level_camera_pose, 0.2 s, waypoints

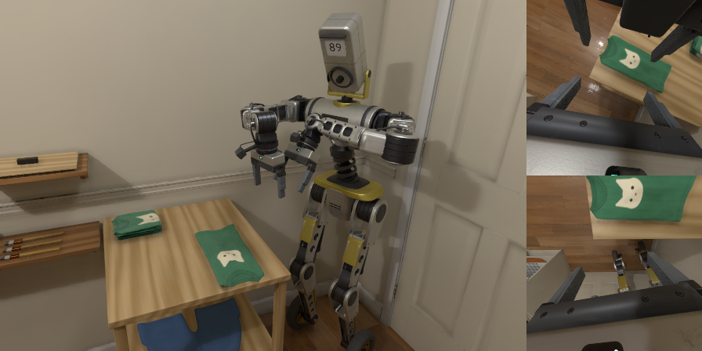R 29 430 1007, 8 99 6, -60 0 80, 109. L 92 432 1055, -42 85 -31, -60 0 80, 110. Base. Camera 1488, 1 36 93, 100 -2 0
R507608502508599506440500580109 L523608514458585469440500580110 B500500500

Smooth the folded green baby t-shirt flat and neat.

R507607502508599506439500579109 B500500397
